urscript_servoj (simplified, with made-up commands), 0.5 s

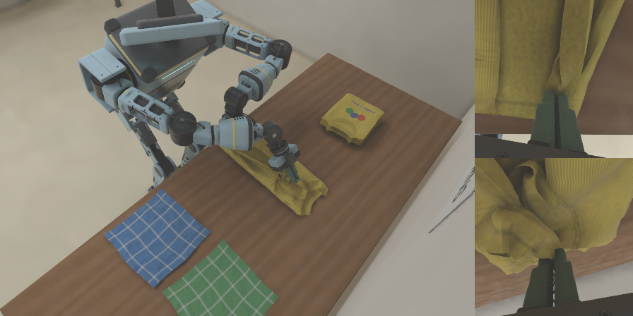R joints 115 -7 -84 43 47 -63 -117, 760 33 836, 65 2 -76, 7 99 8, 4. L joints 119 24 -93 113 -98 75 87, 440 13 807, 5 -21 -98, -3 -98 21, 2. Torso joints 319. Base. Camera 1061 -679 1903, -39 47 -79, 74 67 4
right: servoj([2.0011, -0.1147, -1.4694, 0.7492, 0.8216, -1.0964, -2.0383])
right: rq_move(246)
left: servoj([2.0709, 0.4263, -1.6183, 1.9682, -1.7066, 1.3128, 1.5263])
left: rq_move(250)
set_torso([0.319])
set_base([0.000, 0.000, 0.0000])

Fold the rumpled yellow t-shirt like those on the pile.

right: servoj([2.0185, -0.0421, -1.5184, 0.8458, 0.8451, -1.1245, -2.0186])
right: rq_move(243)
left: servoj([2.0907, 0.3087, -1.6318, 1.8970, -1.6992, 1.3718, 1.5703])
left: rq_move(254)
set_base([0.000, 0.000, 0.0001])
